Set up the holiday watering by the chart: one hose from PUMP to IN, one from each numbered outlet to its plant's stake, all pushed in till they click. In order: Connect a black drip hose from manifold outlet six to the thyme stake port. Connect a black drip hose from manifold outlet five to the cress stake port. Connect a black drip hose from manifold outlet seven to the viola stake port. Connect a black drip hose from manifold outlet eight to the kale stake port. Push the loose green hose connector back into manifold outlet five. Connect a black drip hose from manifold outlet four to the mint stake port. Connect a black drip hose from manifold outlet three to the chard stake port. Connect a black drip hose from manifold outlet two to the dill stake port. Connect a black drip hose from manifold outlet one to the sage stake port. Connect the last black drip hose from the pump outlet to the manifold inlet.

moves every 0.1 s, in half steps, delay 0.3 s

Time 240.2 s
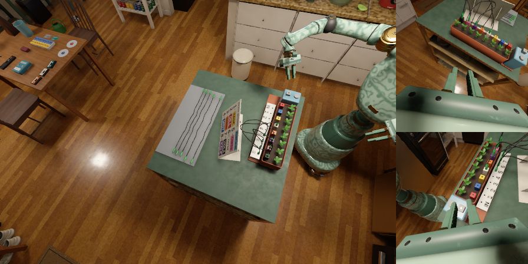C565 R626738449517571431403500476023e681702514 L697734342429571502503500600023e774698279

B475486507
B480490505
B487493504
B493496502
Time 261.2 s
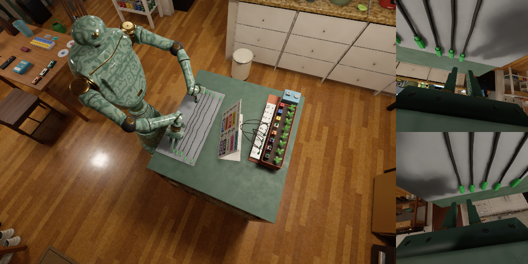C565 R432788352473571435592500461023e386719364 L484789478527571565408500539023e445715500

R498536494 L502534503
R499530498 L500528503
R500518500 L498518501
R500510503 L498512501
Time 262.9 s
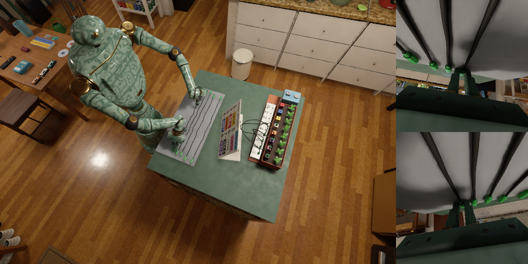C565 R432799350471570435591499459013e386726371 L486800479528570565408501539013e441722497

R501422504500502500500 L495420494
R505414506504506495500 L493414483494496499500
R511422505507510490500 L489422468486490498500
R520436500513516481500 L483436446474482495500
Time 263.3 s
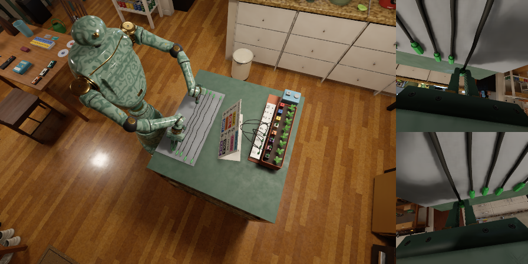C565 R432791350472571435591499459013e386723366 L485792478528571565408501539013e444718499

R526450498519522471500 L475450429464476492500
R532458499523524463500e481466464 L471458417458472491500
R534462500525526459500e477470462 L470462412456472490500
R536464498525528459500 L472462411453472490500e504470495
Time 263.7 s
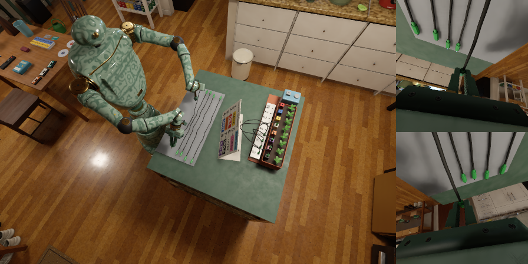C565 R436776351475578443587492451013e385713359 L483777470525579556405509530013e447707502

R536462498525528459500 L473464413453472490500
R538462497525526459500 L474462410453472490500
R538462497525526459500 L474462410453472490500
R538460497525526459500 L474460410452472488500
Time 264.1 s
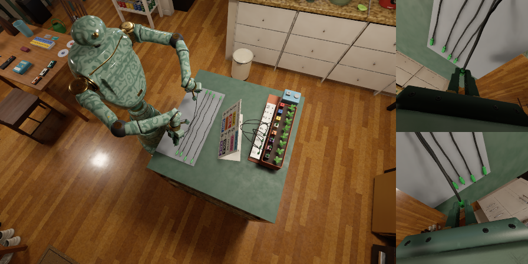C565 R443768351490592462571479433013e381707352 L477769451523591534403523505013e448701501

R538460497524526458500 L475458409452472488500
R539458499525526457500 L475458409452472488500
R538458497526526458500 L477458411453472490500
R538456497525526459500 L477456411452472488500
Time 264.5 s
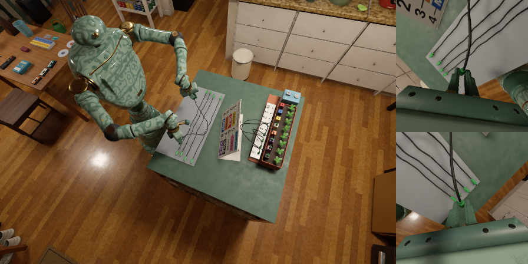C565 R451760350513597478550475417013e375705346 L472761432527596506407528476013e448697500

R538456497525528459500 L477454411452472488500
R536456496525528459500 L477454411452472488500
R538456494525526459500 L478454412453472487500
R535456494523524461500 L478456417455474489500
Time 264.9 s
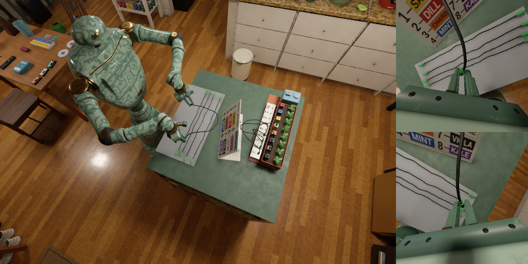C565 R459751350539592490525479405013e368705341 L467752413536591481417522449013e448696496

R532460494522522462500 L479460424457476489500
R525468497516518471500 L486468443467480492500
R516478498511512482500 L490478463478486494500
R507488500506506491500 L494488482489494495500
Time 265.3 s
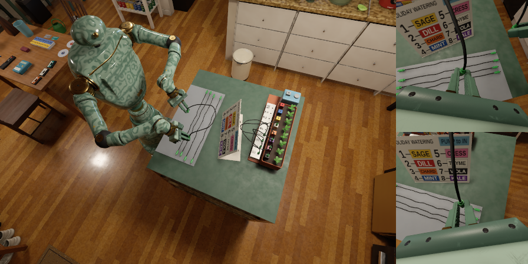C565 R466743348560580495504491401013e363707338 L463743397547580463429510430013e445696489

hold
hold
hold
hold
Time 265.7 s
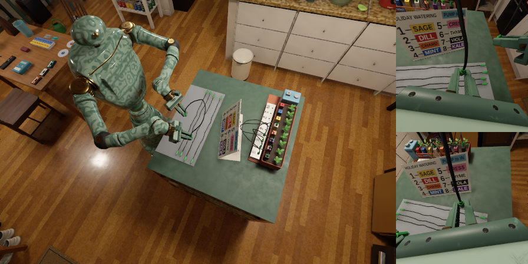C565 R470738347571570496494500400013e361709337 L461738388555571455437500422013e443698484

hold
L501500502
hold
hold
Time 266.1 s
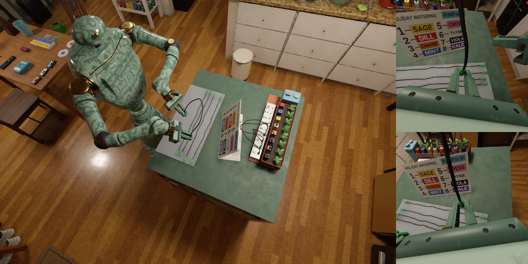C565 R470738347571570496494500400013e361709337 L461738388555571455437500423013e443698484

hold
hold
hold
hold
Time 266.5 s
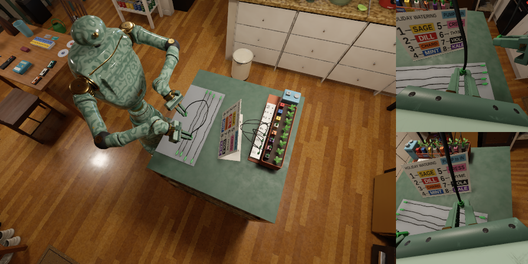C565 R470738347571570496494500400013e361709337 L461739388555571455437500423013e443698484

B500502499
B500507497
B499515493
B498523488
B498531485
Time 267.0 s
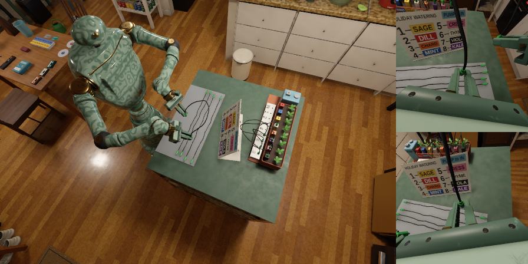C565 R470738347571570496494500400013e361709338 L461739388555571455437500423013e443698484

B498539482
B498545478
B498550475
B498555473
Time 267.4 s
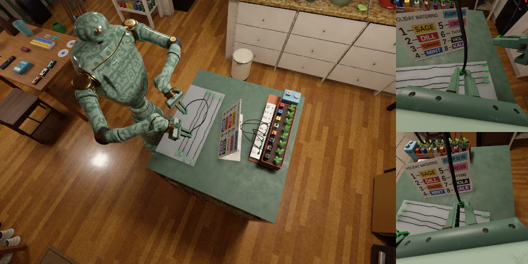C565 R469738352571570494491500400013e360709346 L462739393554571454434500425013e447698489

B498559471
B497562470
B497563470
B498563470
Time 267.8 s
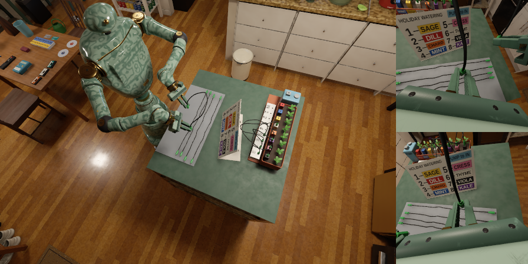C565 R469739362570570489484500401013e359709364 L464739403550571450429500429013e456698501

B498563470
B497561470
B497557472
B498553475
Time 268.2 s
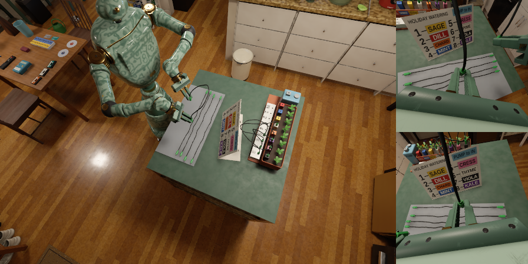C565 R469738375569570483476500403013e360709387 L467738416546571446424500435013e469698515

B498548477
B498541480
B498534483
B499527487
